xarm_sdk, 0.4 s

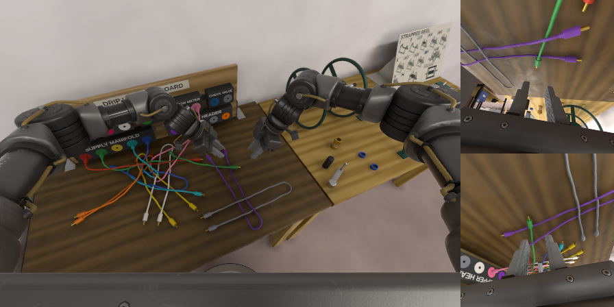R 551 -84 139, -7 41 -91, -98 -17 0, 28. L 565 36 123, 2 -57 -82, 100 4 0, 28. Base. Head 0 54. Camera 123 0 723, 58 0 -81, 0 -100 0
right.set_servo_cartesian([551.3, -84.3, 139.3, 179.9, 24.8, -80.1])
right.set_gripper_position(215)
left.set_servo_cartesian([565.5, 36.4, 123.2, -179.8, 34.7, 92.3])
left.set_gripper_position(213)
base.move(0.0, 0.0, 0.0)
head.move(-0.1, 54.3)

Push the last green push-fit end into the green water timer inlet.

right.set_servo_cartesian([551.4, -84.2, 139.1, 179.9, 24.8, -80.1])
left.set_servo_cartesian([565.7, 7.5, 74.1, -179.8, 35.1, 88.8])
base.move(0.1, 0.0, 0.0)
